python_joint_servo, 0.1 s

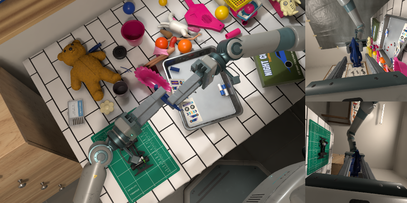R joints 53 51 -57 125 134 -29 33, 485 -11 253, 0 100 1, 2 -1 100, 36. L joints 54 47 -58 118 -42 30 -153, 522 -1 253, 1 -100 4, -1 -4 -100, 74. Torso joints 564. Camera 277 180 1099, 28 -17 -94, -68 -73 -7
right.servo_j([0.927, 0.883, -0.993, 2.176, 2.345, -0.499, 0.574])
right.gripper.move(0.036)
left.servo_j([0.947, 0.814, -1.004, 2.062, -0.733, 0.522, -2.666])
left.gripper.move(0.074)
torso.move(0.564)

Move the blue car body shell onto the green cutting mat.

right.gripper.move(0.026)
left.servo_j([0.947, 0.814, -1.004, 2.062, -0.733, 0.522, -2.665])
left.gripper.move(0.048)
